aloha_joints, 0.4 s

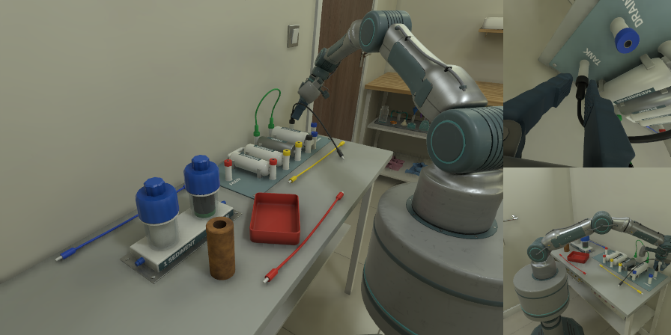R joints 22 60 55 29 63 -85, 764 -177 93, 22 38 -90, -78 62 7, 25. Torso joints 149. Base. Camera -206 664 508, 75 -48 -46, -54 -84 0
[0.380, 1.046, 0.968, 0.505, 1.106, -1.487, 0.28, 0.149, 0.000, 0.000, 0.000]

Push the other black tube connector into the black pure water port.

[0.413, 0.929, 1.130, 0.411, 1.087, -1.466, 0.54, 0.149, 0.000, 0.000, 0.000]
